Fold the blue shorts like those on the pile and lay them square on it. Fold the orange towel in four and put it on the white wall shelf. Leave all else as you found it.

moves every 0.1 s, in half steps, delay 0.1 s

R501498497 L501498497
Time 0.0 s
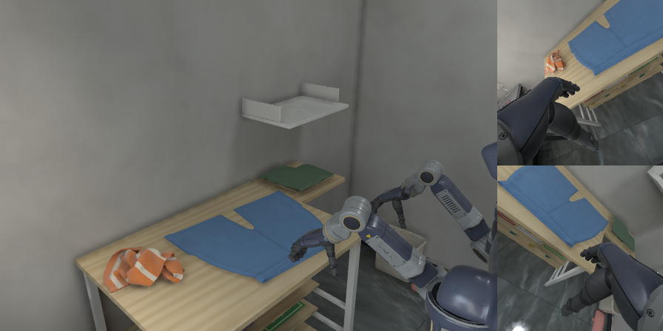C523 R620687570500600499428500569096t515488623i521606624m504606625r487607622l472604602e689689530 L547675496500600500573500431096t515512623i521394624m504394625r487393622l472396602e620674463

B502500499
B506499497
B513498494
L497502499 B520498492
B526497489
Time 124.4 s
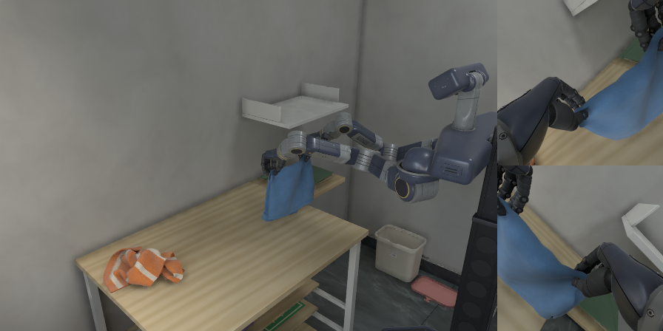C523 R558665666480597512417476551004t516537624i522556627m504557624r487550622l473550609e650667671 L525665632487597520552524418001t517459623i522442627m504444626r487451623l473451609e611648617

hold
R503498498
R503498498501500502500
hold
hold
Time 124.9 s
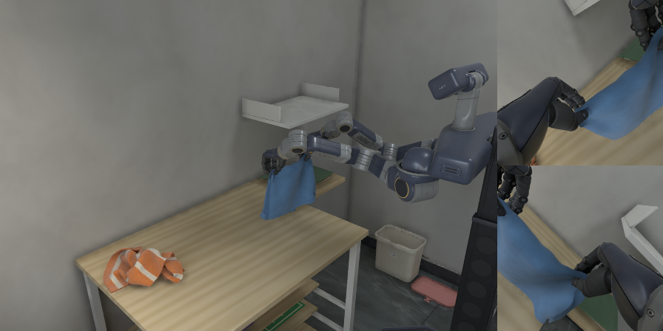C523 R559665666479597512417476550004t516537624i522556627m504557624r487550622l473550609e650668671 L525665632487597520552524418001t517459623i522442627m504444626r487451623l473451609e611648617

hold
hold
hold
hold
hold
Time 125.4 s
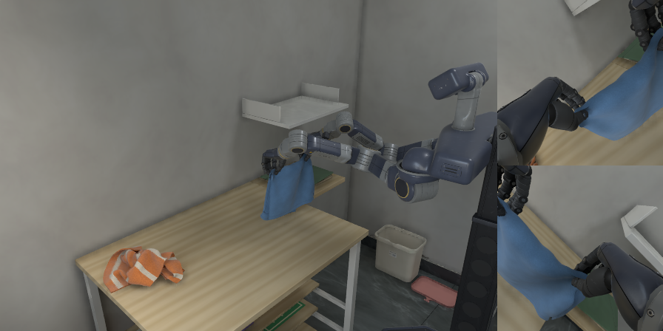C523 R558665666479597512417476550004t516537624i522556627m504557624r487550622l473550609e650668671 L525665632487597520552524418001t517459623i522442627m504444626r487451623l473451609e611648617

hold
hold
hold
hold
hold
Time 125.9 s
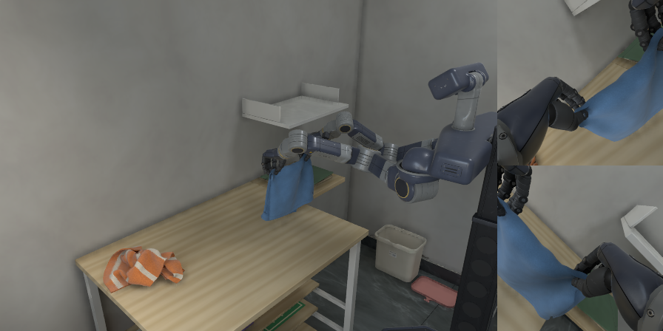C523 R558665666479597512417476550004t516537624i522556627m504557624r487550622l473550609e650668671 L525665632487597520552524418001t517459623i522442627m504444626r487451623l473451609e611648617

hold
hold
hold
hold
hold
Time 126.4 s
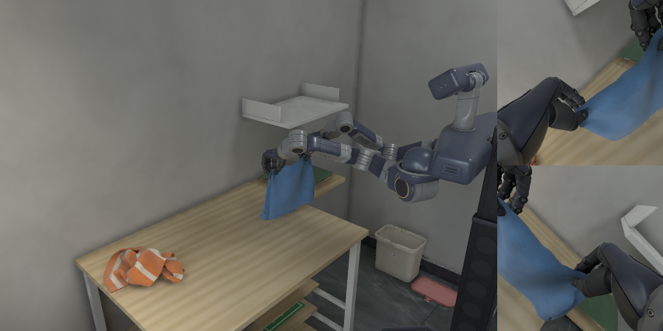C523 R558665666479597512417476550004t516537624i522556627m504557624r487550622l473550609e650668671 L525665632487597520552524418001t517459623i522442627m504444626r487451623l473451609e611648617

hold
hold
hold
hold
hold
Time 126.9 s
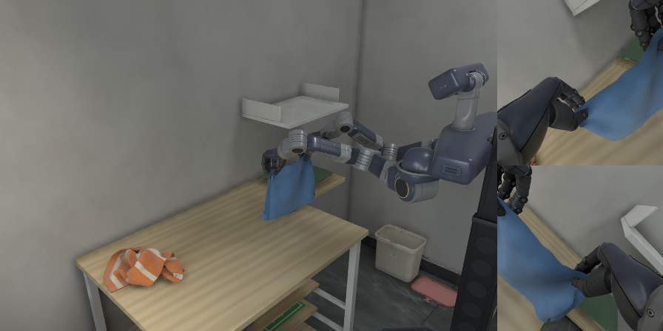C523 R558665666479597512417476550004t516537624i522556627m504557624r487550622l473550609e650668671 L525665632487597520552524418001t517459623i522442627m504444626r487451623l473451609e611648617

hold
hold
hold
R512496507 L514496507e512496504
R523494516 L523494516e523496506
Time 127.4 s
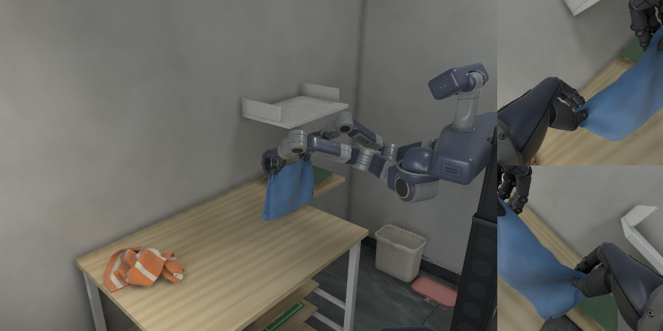C523 R559665666479597512417476550004t516537624i522556627m504557624r487550622l473550609e650668672 L525665632487597520552524418001t517459623i522442627m504444626r487451623l473451609e612648618

R533492524 L533490524e528500506
R538490528 L536490526e533502507
R539490530 L539492530
R540490531 L540490531
R540488531e529500522 L540490531
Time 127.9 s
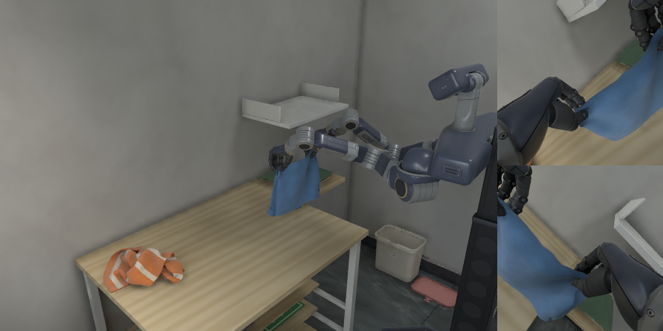C523 R567663674479597512417475550004t516537624i522556627m504557624r487550622l473550609e657671677 L534663640487597520552524418001t517459623i522442627m504444626r487451623l473451609e622648620

R541490530 L541490530
R539490530 L539490530
R535492527 L535490527
R530492524 L529492522
R525494517 L525494517e522496500
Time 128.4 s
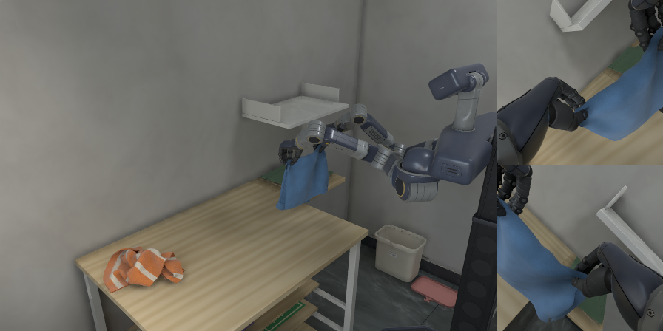C523 R577661682479597512417475550004t516537624i522556627m504557624r487550622l473550609e664672681 L544661648487597520552524418001t517459623i522442627m504444626r487451623l473451609e631650620

R514494507 L515496509
R506496501
hold
hold
hold
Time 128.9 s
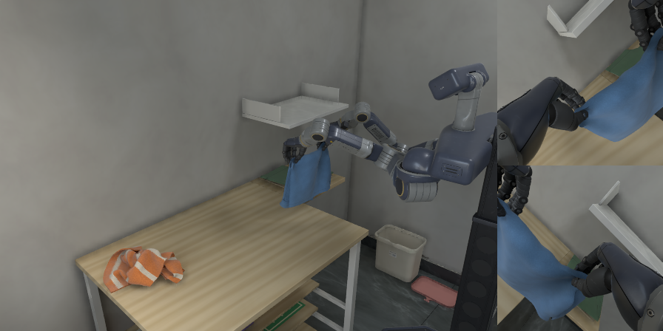C523 R580661684479597512417476550004t516537624i522556627m504557624r487550622l473550609e665672682 L546661650487597520552524418001t517459623i522442627m504444626r487451623l473451609e633649620

hold
R502496496
L501496494
hold
hold
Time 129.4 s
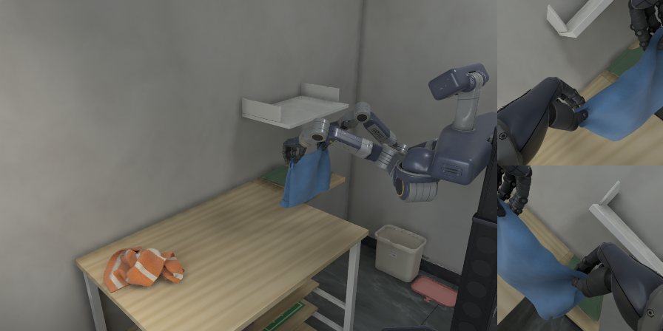C523 R580661684479597512417476550004t516537624i522556627m504557624r487550622l473550609e665672682 L547661650487597520552524418001t517459623i522442627m504444626r487451623l473451609e633649620

hold
hold
B500495500
B500485500
B501472500
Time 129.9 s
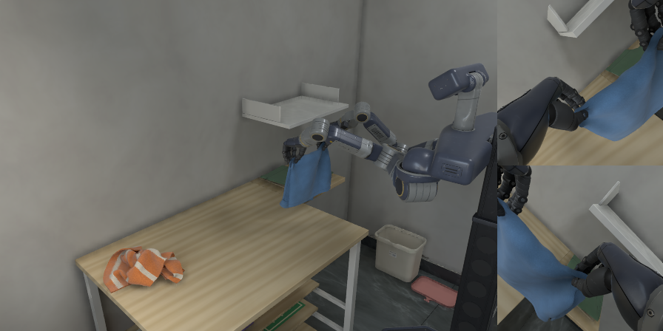C523 R580661685479597513417476550004t516537624i522556627m504557624r487550622l473550609e667672684 L547661650487597520552524418001t517459623i522442627m504444626r487451623l473451609e635649622

R509498506500500500500 B501460500
B501450500
B500444500
B500441500
B501440500
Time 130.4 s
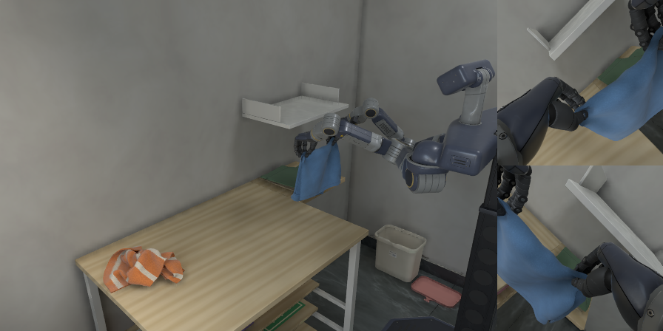C523 R597661704479597512417476551004t516537624i522556627m504557624r487550622l473550609e685672704 L564661670487597520552524418001t517459623i522442627m504444626r487451623l473451609e653649642

L499498496 B501443500
B501448500
B501455500
B500465500
B500477500
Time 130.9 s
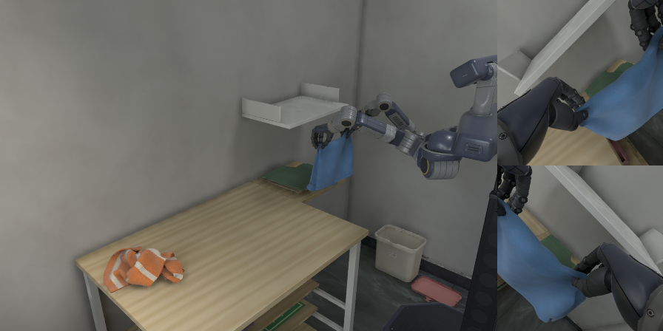C523 R616661726479597512417476550004t516537624i522556627m504557624r487550622l473550609e702672724 L583661692487597520552524418001t517459623i522442627m504444626r487451623l473451609e670649662

B500490500
hold
hold
hold
hold
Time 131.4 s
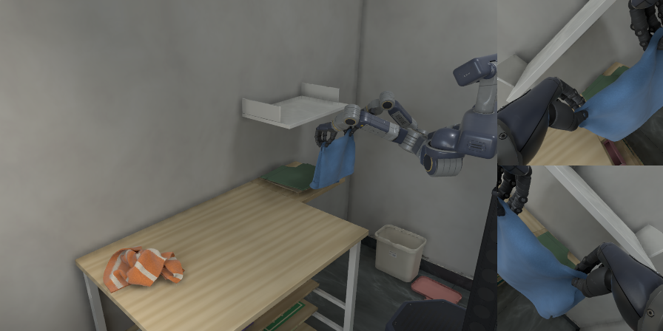C523 R618661728479597513417476550004t516537624i522556627m504557624r487550622l473550609e704672726 L585661693487597520553524418001t517459623i522442627m504444626r487451623l473451609e672649664

hold
hold
hold
hold
hold
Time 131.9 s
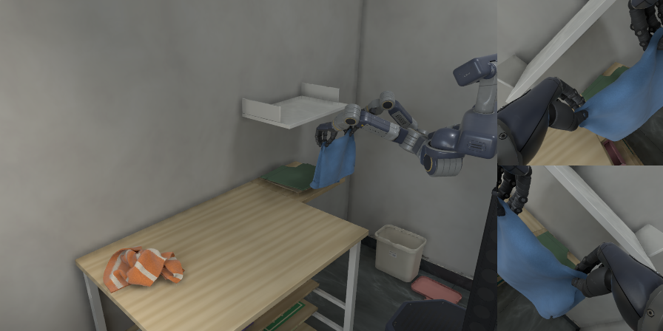C523 R619661729479597512417476550004t516537624i522556627m504557624r487550622l473550609e704672726 L585661694487597520552524418001t517459623i522442627m504444626r487451623l473451609e672649664

hold
hold
hold
hold
hold
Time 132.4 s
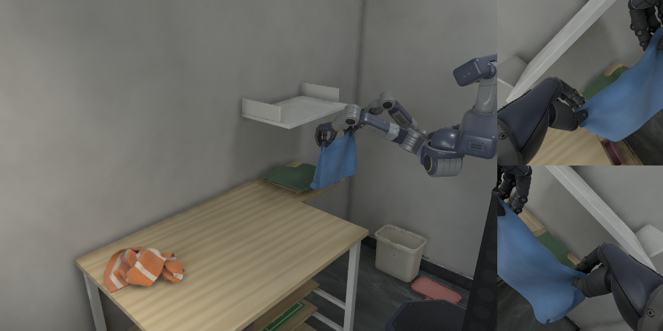C523 R619661729479597512417476550004t516537624i522556627m504557624r487550622l473550609e704672726 L585661694487597520552524418001t517459623i522442627m504444626r487451623l473451609e672649664

hold
hold
hold
hold
hold
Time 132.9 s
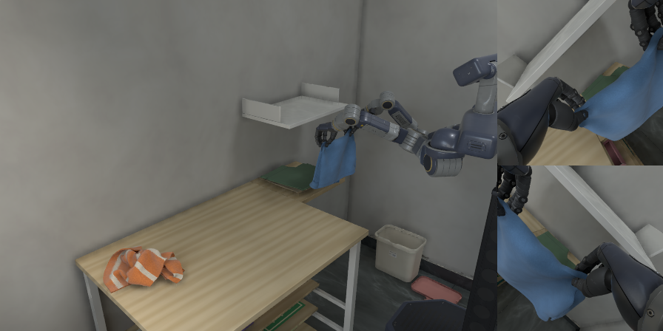C523 R619661729479597512417476550004t516537624i522556627m504557624r487550622l473550609e704672726 L585661694487597520552524418001t517459623i522442627m504444626r487451623l473451609e672649664

hold
hold
hold
hold
hold
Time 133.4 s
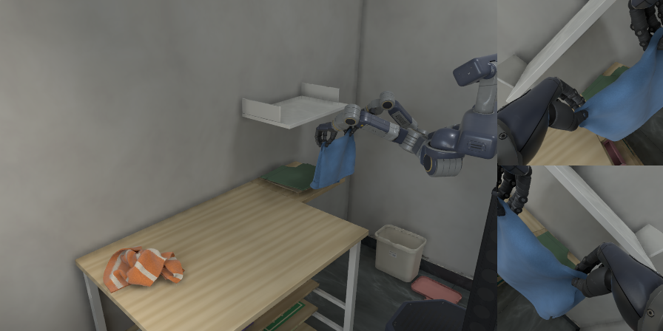C523 R619661729479597512417476550004t516537624i522556627m504557624r487550622l473550609e704672726 L585661694487597520552524418001t517459623i522442627m504444626r487451623l473451609e672649664

hold
hold
hold
hold
hold
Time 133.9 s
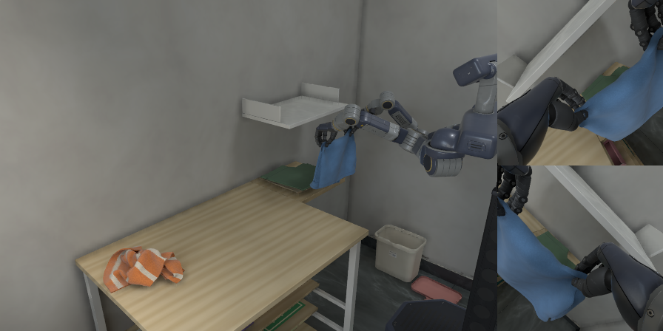C523 R619661729479597512417476550004t516537624i522556627m504557624r487550622l473550609e704672726 L585661694487597520552524418001t517459623i522442627m504444626r487451623l473451609e672649664

hold
R501498497503500505500 L502498496505500504500
R502498496507500510500 L501498494510500508500
R501500494509502513500 L501500494513498508500
R501500494510502515500 L500500493515498509500
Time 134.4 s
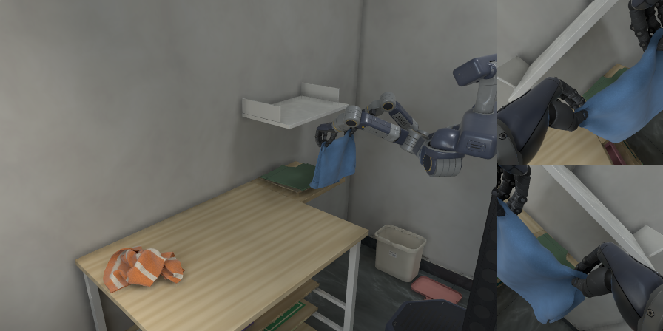C523 R619661729475595516419470550004t516537624i522556627m504557624r487550622l473550609e706675725 L585661694484596525551530419001t517459623i522442627m504444626r487451623l473451609e674651664

R500500493511500517500 L500500493517498511500
R501498494512500518500t505541477 L500500493518498512500
R501500494513502520500 L500500493520500513500
R501500494513502520500 L500500493520498513500e517522493
R499500496514502522500 L501502494522498515500
